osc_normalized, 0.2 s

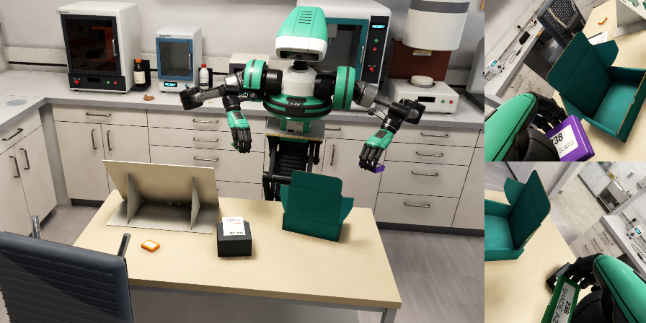R 442 -173 1130, 8 1 -100, 80 60 7, 85, tips 14 -5 125, 21 95 125, 4 96 125, -12 94 121, -28 90 109. L 432 317 1111, 7 -4 -100, -78 62 -8, 53, tips 16 -13 125, 21 -80 125, 4 -81 125, -13 -81 122, -27 -78 109. Base. Camera 1932 126 1818, -88 -17 -45, -21 98 3

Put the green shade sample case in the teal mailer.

[-0.040, 0.090, -0.090, -0.012, 0.023, 0.075, -0.46, 0.000, 0.000, 0.000, 0.000, 0.000, 0.000, 0.000, 0.000, 0.000, 0.000, 0.000, 0.000, 0.000, 0.000, 0.000, 0.040, -0.145, -0.120, 0.021, 0.001, -0.286, 0.21, 0.000, 0.000, 0.000, 0.000, 0.000, 0.000, 0.000, 0.000, 0.000, 0.000, 0.000, 0.000, 0.000, 0.000, 0.000, 0.000, 0.000, 0.000]
